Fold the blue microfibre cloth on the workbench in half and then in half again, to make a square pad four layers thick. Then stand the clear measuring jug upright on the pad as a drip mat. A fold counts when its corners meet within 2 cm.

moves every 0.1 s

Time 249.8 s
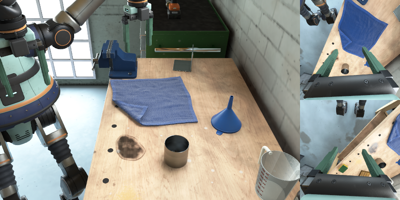C536 R423593394499600500580501561080e354547389 L490599468500600501580500560080e464556532

hold
R500497500 L500497500
R500490500e500491500 L500491500e500491500
R500483500e500482500 L500484500e500483500
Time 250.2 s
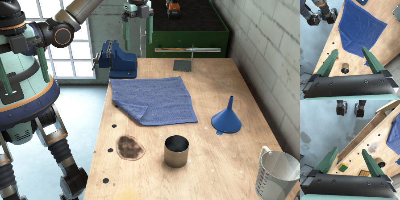C536 R423589394499600500580501561080e354545389 L490596468500600501580500560080e464554532

R500482500e500479499 L500482500e501480501
R500486500e500484499 L500486500e500485501
L500493500
R500499500
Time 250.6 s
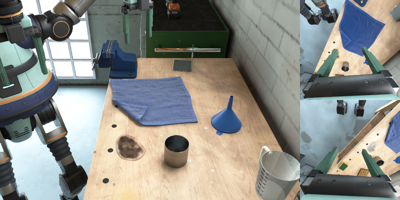C536 R423585394499600500580501561080e354539389 L490591468500600501580500560080e464548532

hold
hold
hold
R504505506499497498500 L508509498497498497496
R509511513498494496495 L517520496494497494488
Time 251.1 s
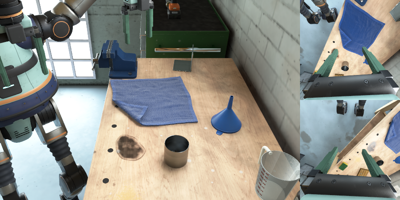C536 R424586395501600499579500562080e354539389 L491592468502600499579499561078e464549533

R513515518498492495500 L524529495490495491500
R515518520498490494495 L529534494488494489491
R516520521497489492500 L531536493488494488500
R516520522497489492496 L531537494488494487493
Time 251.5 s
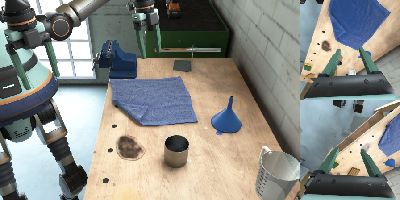C536 R430593403510599496569496573072e355540389 L503606465518597484574498567060e468564540

R515519521498490493500 L528533493489494488500e505542514
R514517520498491494500e505500504 L525529492490495490500e497517511
R513517519498491493497 L525528494491495490492
R515518521497490492500 L528531495490494489500
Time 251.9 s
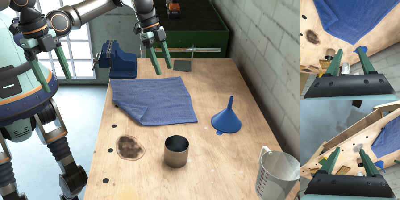C536 R437601412521598494557493582065e358540390 L514619462534589471568498573046e468574546

R517521525497489492496 L528534495490495489496
R518522525497488492500 L522530494492499492500
R517521525497488492497 L512525493496503495506
R517521525497488492500 L502520492502507499500
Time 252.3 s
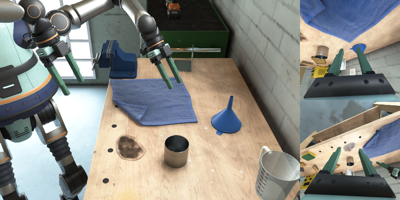C536 R444611423533594494541491591058e363542393 L524632459545580461567499575045e467575546

R517521525497489492496e512504510 L495515491506511503509
R517522525497489492500e513504512 L491512490509514505500
R517521525497488492497e513505512 L489511490510515506506
R517521525498488492500e514507513 L487510490510515506500
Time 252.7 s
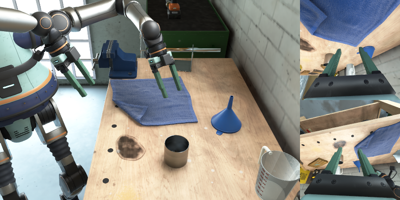C536 R452620434545589497523492597051e369545398 L520638454533587463580495560060e473584542

R516521524497488492496 L487510490510514506506
R516521525497488492500 L488510490510515505500
R514518522498490493500e515515506 L490508492508513505500
R508509512e511521490 L494504496
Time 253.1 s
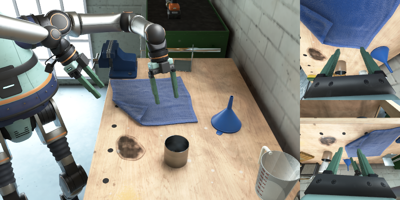C536 R459629444555584502505495600047e375549403 L515642450518594470591495540066e478600533

R502501503e507525481
Re505527479 L500500500501500500500
R500499499e505529481
Re505530483
